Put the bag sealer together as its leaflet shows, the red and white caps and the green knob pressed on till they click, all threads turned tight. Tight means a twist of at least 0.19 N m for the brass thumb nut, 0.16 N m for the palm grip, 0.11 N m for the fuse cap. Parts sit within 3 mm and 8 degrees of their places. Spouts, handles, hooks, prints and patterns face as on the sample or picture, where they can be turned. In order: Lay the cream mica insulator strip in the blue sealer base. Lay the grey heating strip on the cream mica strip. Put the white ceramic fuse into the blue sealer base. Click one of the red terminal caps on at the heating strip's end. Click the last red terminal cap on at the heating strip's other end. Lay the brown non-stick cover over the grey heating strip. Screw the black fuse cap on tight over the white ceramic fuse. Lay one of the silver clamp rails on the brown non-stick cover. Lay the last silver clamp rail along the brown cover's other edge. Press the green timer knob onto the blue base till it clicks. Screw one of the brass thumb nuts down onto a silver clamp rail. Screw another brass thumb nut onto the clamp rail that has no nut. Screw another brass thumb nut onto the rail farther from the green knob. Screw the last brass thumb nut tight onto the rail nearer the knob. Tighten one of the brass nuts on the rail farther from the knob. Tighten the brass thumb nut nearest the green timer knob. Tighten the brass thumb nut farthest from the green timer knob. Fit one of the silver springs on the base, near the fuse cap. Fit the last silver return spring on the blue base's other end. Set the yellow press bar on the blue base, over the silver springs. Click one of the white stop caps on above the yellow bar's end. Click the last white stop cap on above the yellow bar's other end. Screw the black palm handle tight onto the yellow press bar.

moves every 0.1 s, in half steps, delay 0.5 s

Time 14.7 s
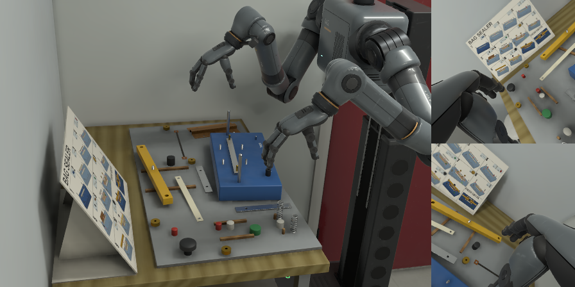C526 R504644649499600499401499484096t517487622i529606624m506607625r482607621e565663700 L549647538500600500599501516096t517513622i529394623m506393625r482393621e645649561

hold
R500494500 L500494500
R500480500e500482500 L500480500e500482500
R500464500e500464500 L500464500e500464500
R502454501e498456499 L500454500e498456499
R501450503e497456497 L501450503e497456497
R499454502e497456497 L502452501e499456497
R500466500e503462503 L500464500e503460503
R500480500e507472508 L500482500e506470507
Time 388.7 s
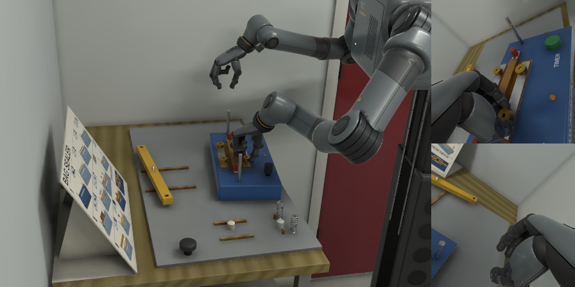C526 R514659693499600500400499498027t517525623i525568624m506569624r487540566e624632718 L530689618500600499569499428017t517469623i525435625m506437624r487460559e579625519

L498500499500556500500t500493498i500504499m500503499e458450545
L500498500498556499500t500491498e488508527
L500498500498558499500t500490497i500506498m500504498
L500500500501572498500t500488496
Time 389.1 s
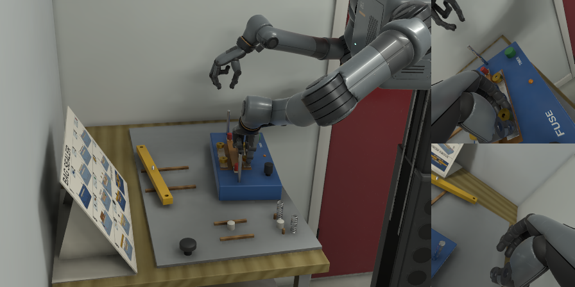C526 R514659693499600500400499498027t517525623i525568624m506569624r487540566e624632718 L530689618499600499516499401017t517469623i525436625m506437624r487459557e562603518

L500500500501592498500t500489497
L502498501498604499500t500490497
L501498503498606499500m500506498
L501498503498606499500t501489497e482506597
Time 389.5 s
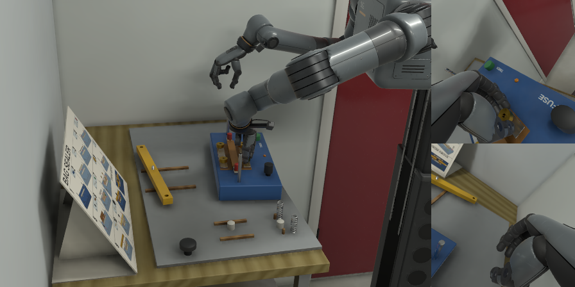C526 R515659693499600500400499498027t517525623i525568624m506569624r487540566e624632718 L529688618498600499473499404017t517470623i525435625m506437624r486457556e553593527

L502498501500604500500
L502498501500604500500m500504499e493494589
L502500501499606502500
L502500501497606501500
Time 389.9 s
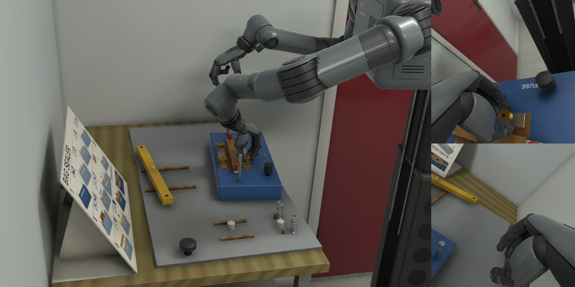C526 R514659693499600500400499498027t517525623i525568624m506569624r487540566e624632718 L529689618498600500417499444017t516469623i525435624m506436624r486457556e550600539

L503498499497606501500e500486553
L503500499499606502500
L503500499499604502500e495472520
L503498499499574502500
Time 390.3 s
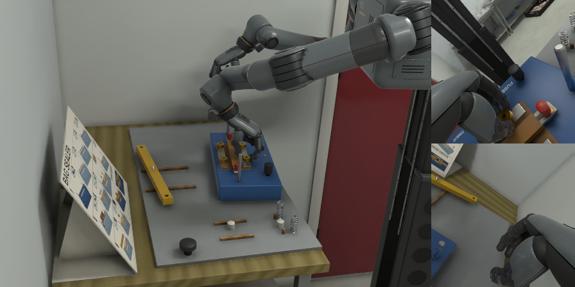C526 R514659693499600500400499498027t517525623i525568624m506569624r487540566e624632718 L529689619499600502404499529017t517470623i525436624m506437624r486457556e548600563

L503498499499532502500
hold
hold
L502496496502496501500t500489497
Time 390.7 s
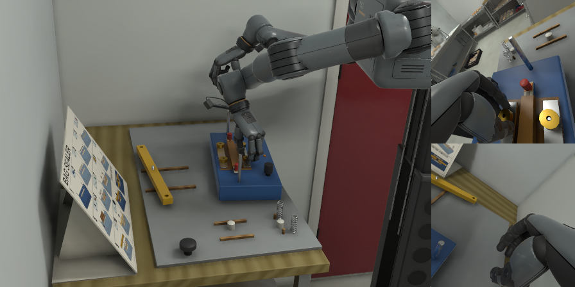C526 R514659693499600500400499498027t517525623i525568624m506569624r487540566e624632718 L529689619500600501454499589017t517470623i525436624m506437624r486457556e547596571

L502492496502484501500t500495499i500502499m500502499
L502492496501450503500t501500500i500499500m500499500
L502494496501414503500t500501500
L501498498500396500500t501501500i500498500m500498500e502514472
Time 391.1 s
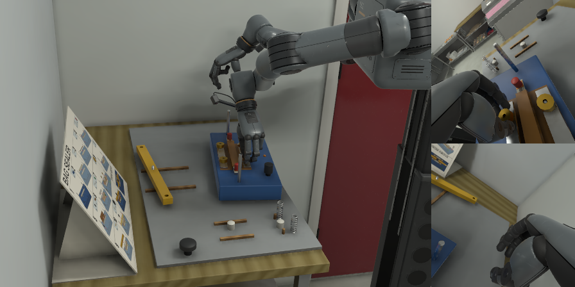C526 R514659693499600500400499498027t517525623i525568624m506569624r487540566e624632718 L530689619500600501467500595017t517470623i525436624m506438624r486457556e547595572

L499502497500394500500t501501499i500497500m500497500
L499502497502394501500t501501499m500497500
L500502496502392501500t500502499i500499500e501510426
L499500497500394500500t500501500
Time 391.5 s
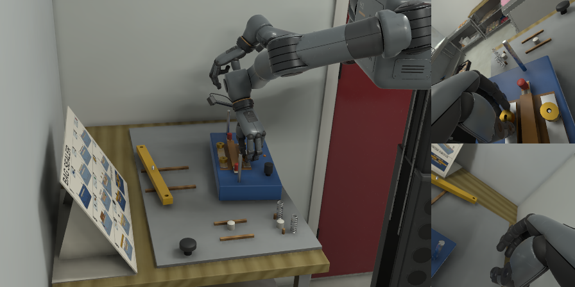C526 R514659693499600500400499498027t517525623i525568624m506569624r487540566e624632718 L530688619499600501444499583019t516472624i525435624m506437624r486457556e547596571

L499500497500394500500
L501500498502392501500m500499500r500502504e517500400
L501500498502394501500i500499500m500498500r500501505
L501500498502394501500r500501505e524484408
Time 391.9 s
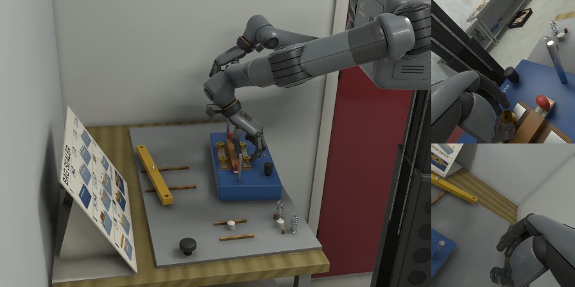C526 R514659693499600500400499498027t517525623i525568624m506569624r487540566e624632718 L530688619499600501402498517024t517474623i525432624m506434624r486457556e547600562

L501502498502396501500r500501506
L502500501502408501500r500501505e516468441
L504498502502424501500r500501504e519484454
L503498503504430502500e535520452
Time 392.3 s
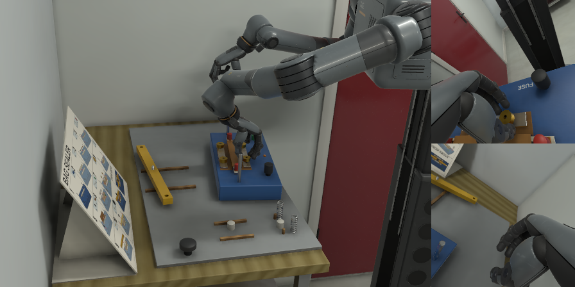C526 R514659693499600500400499498027t517525623i525568624m506569624r487540566e624632718 L529687618499600499425498434025t517474623i525433624m506433624r487459559e551600538

L505500504504432500500t500501500r500500501e555560450
L505498502504432500500
L503498499501428503500
L502500501501416503500
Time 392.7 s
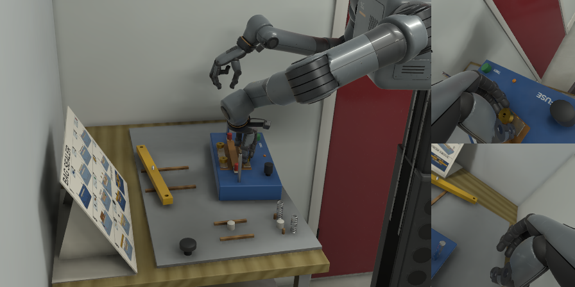C526 R514659693499600500400499498027t517525623i525568624m506569624r487540566e624632718 L529688618499600498478498403026t517474623i525432624m506432624r487460565e553595527

L501500503501402503500
L501498503501396503500
L501496503501394503500e569590560
L499498502501394503500
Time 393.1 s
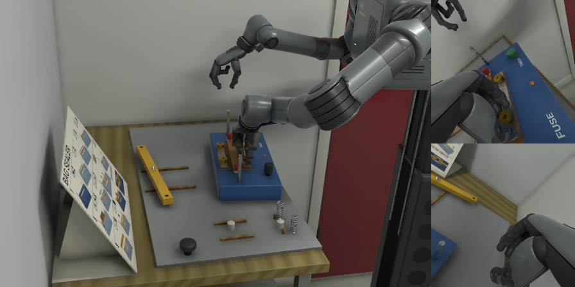C526 R514659693499600500400499498027t517525623i525568624m506569624r487540566e624632718 L530688618500600499529499404027t517475623i525432624m506432624r487460566e564606518

L499500502499394502500e540564595
L499502502499392502500
L501500503499394502500e521540613
L501500503499394502500e509522612
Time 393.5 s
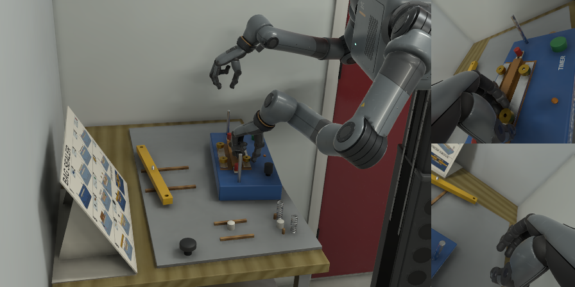C526 R514659693499600500400499498027t517525623i525568624m506569624r487540566e624632718 L530688618501600500586499448027t517475623i525432624m506432624r487460566e583629520

L499500502497400501500i500499501
L502500501497436501500
L502500501498476499500
L498500499500496500500
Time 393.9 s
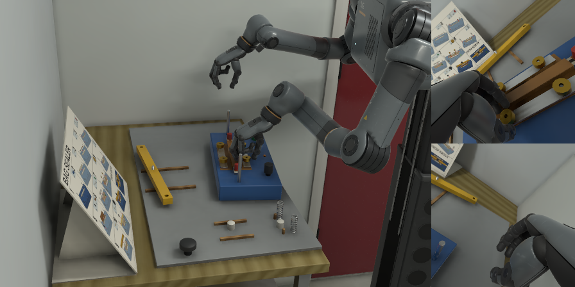C526 R514659693499600500400499498027t517525623i525568624m506569624r487540566e624632718 L530688618501600501596499527027t517475623i525432624m506432624r487460566e593643539

hold
Lt500499500i500502500m500501500
Lt500496500i500505500m500504500
L498500499499502502500
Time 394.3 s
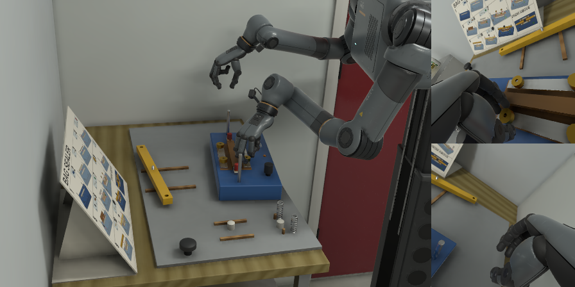C526 R514659693499600500400499498027t517525623i525568624m506569624r487540566e624632718 L530688618501600500565499576027t517475623i525432625m506432624r487460566e595646561

L498500499499506502500t500496501m500504501
L500500500500512500500t500500501i500500499m500503501
L500500500500544500500t501497499i500502499m500500499e491498448
L501500498500582500500t501495498i500504499m500500499r500500497
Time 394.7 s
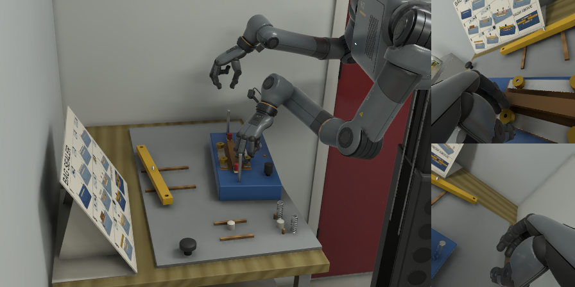C526 R514659693499600500400499498027t517525623i525568624m506569624r487540566e624632718 L530688618500600501565499576026t517475623i525433625m506432624r487460566e595646561

L502500496501600498500t501494498m500501498e480476385
L502500496501604498500t499493498i500504499m500502499r500500497
L502500496500606500500t499492498i500505499r500500497e471450390
L501500498500606500500t499491498m500503500r500500497
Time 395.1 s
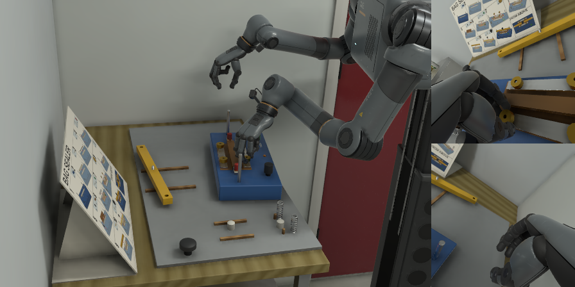C526 R514659693499600500400499498027t517525623i525568624m506569624r487540566e624632718 L530688618500600500572500569020t517472624i525436624m506436625r487460566e595646560

L501500498500606500500i500507498m500503499r500500497e456426414
L500500496501606498500t500490498m500504499r500500497
L500500496501606498500t500489497i499508498m500505498
L501500498501602498500r500499498e410386475
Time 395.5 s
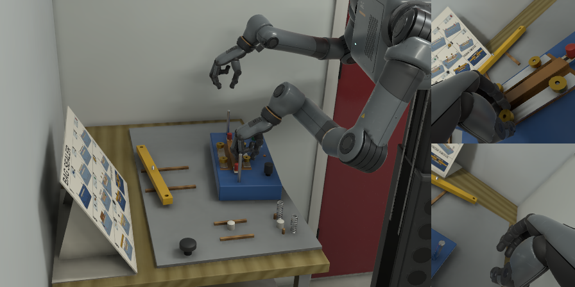C526 R514659693499600500400499498027t517525623i525568624m506569624r487540566e624632718 L530689618500600499600500491018t518471623i525437624m506436623r487460563e588639532

L499500497501586498500r500499498
L497500497501568498500
L499498497501560498500
L497500497498558499500r500499499e435412545
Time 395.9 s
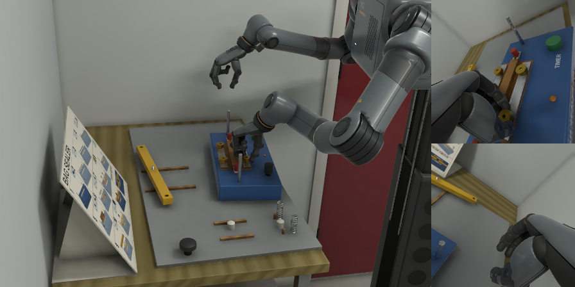C526 R514659693499600500400499498027t517525623i525568624m506569624r487540566e624632718 L530688618499600499570500429017t517470623i525437624m506436624r487460559e580626519

L495500496498556499500e455448546
L496498498498556499500e481496531
L496498498498558499500e499532522
L496500498498572499500
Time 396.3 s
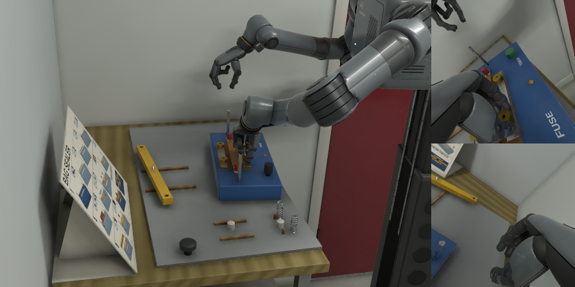C526 R514659693499600500400499498027t517525623i525568624m506569624r487540566e624632718 L530688618498600500511500401016t516470623i525438625m506437624r487459557e558598520

L498500499500590500500
L497500501499602497500
L497500501499606497500e474510596
L499498502498606499500
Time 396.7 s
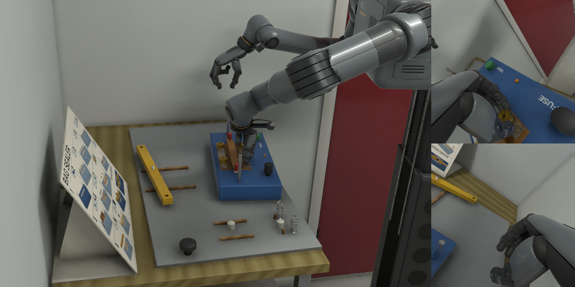C526 R515659693499600500400499498027t517525623i525568624m506569624r487540566e624632718 L530688618498600499474499403016t517470623i525438625m506437624r487458557e553593526

L499498502497606501500
L499498502497606501500e493496593
L499498502498606499500
L501498503498606499500e499488570
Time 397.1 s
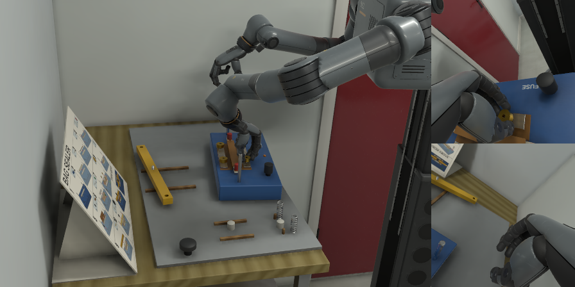C526 R514659693499600500400499498027t517525623i525568624m506569624r487540566e624632718 L530689618498600500419499442016t516470623i525438625m506436624r487458557e551600538

L501498503499606502500
L502498501499606502500e498480539
L502498501497606501500
L504498502497578501500
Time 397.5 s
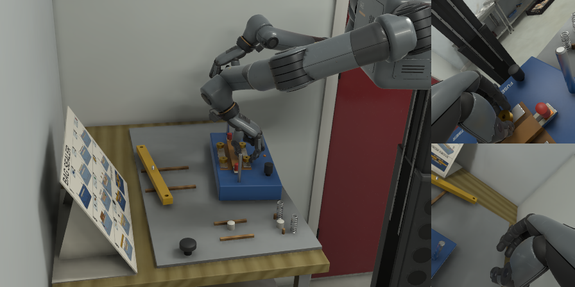C526 R514659693499600500400499498027t517525623i525568624m506569624r487540566e624632718 L529689618499600501404498527016t516470623i525438625m506437624r487458557e548600562

L504498502500536500500
hold
hold
Lt501490498r500499500
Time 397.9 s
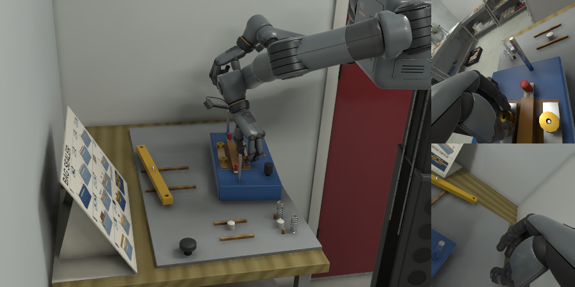C526 R514659693499600500400499498027t517525623i525568624m506569624r487540566e624632718 L529689618499600502444498583016t516471623i525439625m506437624r487458557e547597569

L504494502499496502500t500495499i500503499m500502499
L504492502500486500500t500500499i500499500m500499500r500501500
L504492502500450500500t500501500r500501500
L502494501500414500500t500501500i500499500m500498500e502514486
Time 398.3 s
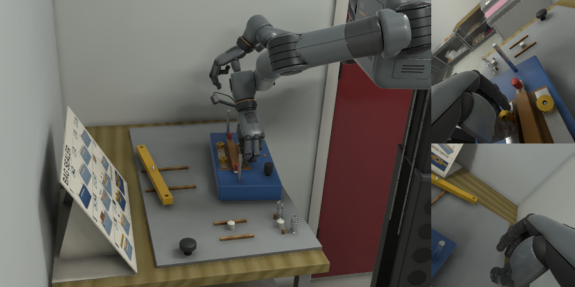C526 R514659693499600500400499498027t517525623i525568624m506569624r487540566e624632718 L529689619500600502467498595016t517471623i525439625m506437623r487458557e547595571

L501498498500398500500t500502500i500499500m500498500
L501500498500394500500t500503500i500498500m500497500e501516459
L500500500502396501500t500502500m500499500
L499500497502396501500e499504429
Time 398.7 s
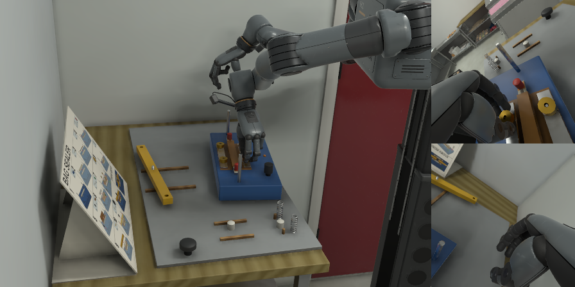C526 R514659693499600500400499498027t517525623i525568624m506569624r487540566e624632718 L530688619499600501458498591019t517472623i525437625m506436624r486458557e547595571

L500502496503394499500i500497499m500499500r500501504
L499500497503394499500r500501505
L501500498502396501500i500497500m500498501r500502506e514494405
L501500498502396501500r500501506
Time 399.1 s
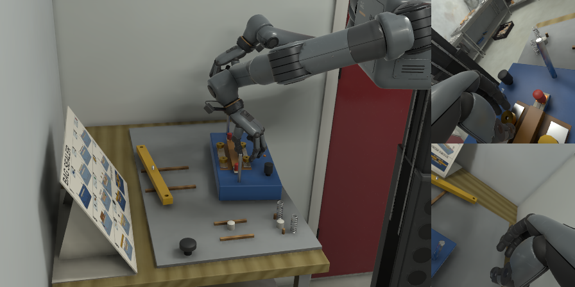C526 R514659693499600500400499498027t517525623i525568624m506569624r487540566e624632718 L530687619498600500407498536023t516474623i525435625m506434624r487458557e547599565

L503500499502396501500r500500505
L503502499502398501500e525478421
L501500498502412501500
L503500499502426501500r500500501e518484455
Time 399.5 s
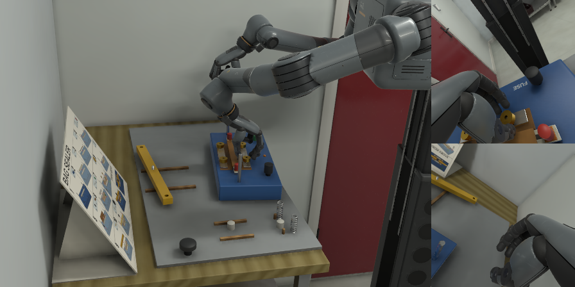C526 R514659693499600500400499498027t517525623i525568624m506569624r487540566e624632718 L530687618498600500409498458026t516475623i525432624m506433624r487459560e548601548

L504500502502432501500e534522454
L505500504502432501500
L504500502502432501500
L504498502501430503500
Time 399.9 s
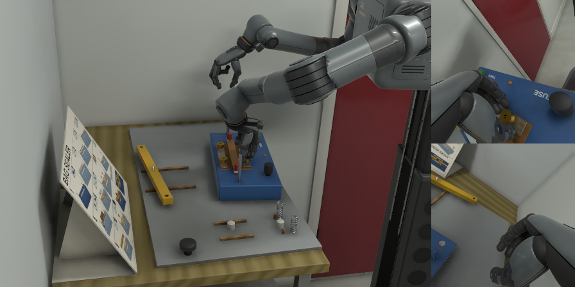C526 R514659693499600500400499498027t517525623i525568624m506569624r487540566e624632718 L529688618499600499472498404027t516475623i526431625m506432625r487459566e554595527

L503500499501418503500
L500500500501402503500
L499500502498396504500
L499500502498394504500
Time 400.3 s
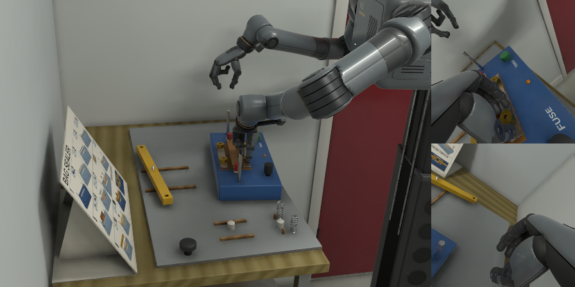C526 R514659693499600500400499498027t517525623i525568624m506569624r487540566e624632718 L530687619500600499517499401027t516475623i526431625m506432625r487460567e560601520

L499500502499394502500e556580580
L499500502499394502500
L499502502498394504500e533554607
L502502501497394501500e521538613
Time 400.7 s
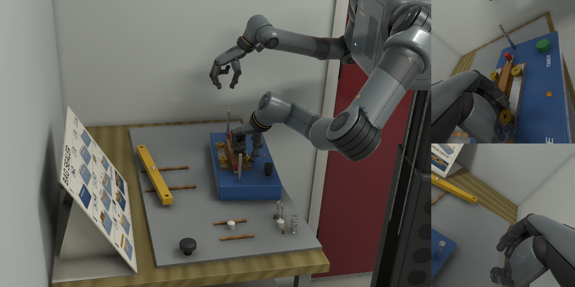C526 R514659693499600500400499498027t517525623i525568624m506569624r487540566e624632718 L530687618501600500574499433027t516475623i526431625m506432625r487460567e578622517

L502500501498396499500e508522613
L501502503497400501500
L502502501497434501500
hold
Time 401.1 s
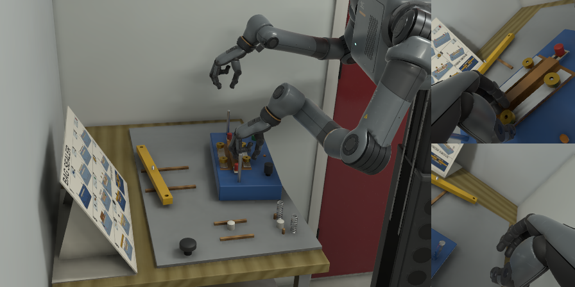C526 R514659693499600500400499498027t517525623i525568624m506569624r487540566e624632718 L530688618500600501599500517027t516475623i526431625m506432625r487460567e592643539

hold
hold
L503502499497502497500t500496500i500504500m500505500
L502502501497504497500
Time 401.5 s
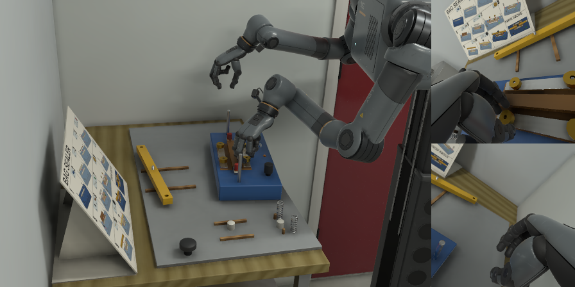C526 R514659693499600500400499498027t517525623i525568624m506569624r487540566e624632718 L530688619499600501566499575027t516475623i525432625m506432625r487460567e595646560

L499500502498506499500t500496500i500505500m500505500
L499500502500512500500t500496500i500501500
L500500500500548500500t501497499i500502499m500501499e490496445
L500500500500586500500t501493498i500504498m500503498r500500497
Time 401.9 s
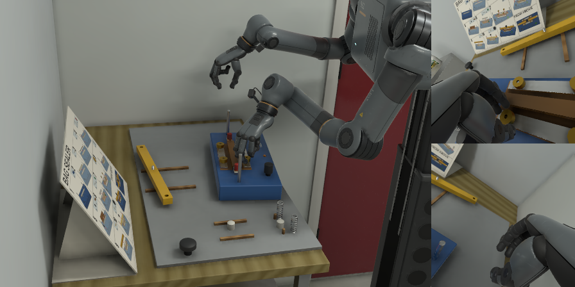C526 R515659693499600500400499498027t517525623i525568624m506569624r487540566e624632718 L530688618500600501566499576025t516474623i525432625m506433625r487460567e595646561

L501500498501602498500t501489497i499507498m500505498e480474385
L501498498501606498500r500500497
L501498498501606498500r500500497e471450390
L501498498503606499500t500490497i499507498m500505498r500500497
